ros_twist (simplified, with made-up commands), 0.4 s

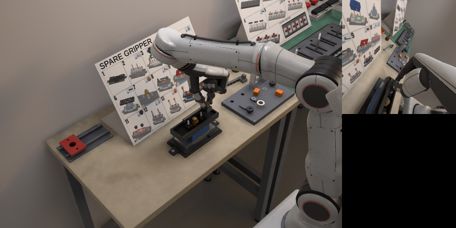R 511 1 126, -15 1 -99, -2 -100 0, 0, tips 21 52 176, 23 78 178, 9 64 89, -15 61 79, -31 59 72. Base. Camera -169 690 942, 58 -46 -67, -65 -76 -4

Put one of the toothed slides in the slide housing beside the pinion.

twist: {linear: {x: 0.003, y: 0.000, z: -0.011}, angular: {x: 0.00, y: 0.00, z: 0.00}}
gripper: {position: 0.000}
thumb: {thumb_x: 0.000, thumb_y: 0.000, thumb_z: 0.000}
index: {index_x: 0.000, index_y: 0.000, index_z: 0.000}
middle: {middle_x: 0.000, middle_y: 0.000, middle_z: 0.000}
ring: {ring_x: 0.000, ring_y: 0.000, ring_z: 0.000}
little: {little_x: 0.000, little_y: 0.000, little_z: 0.000}
cmd_vel: {linear: {x: 0.000, y: 0.000}, angular: {z: 0.000}}
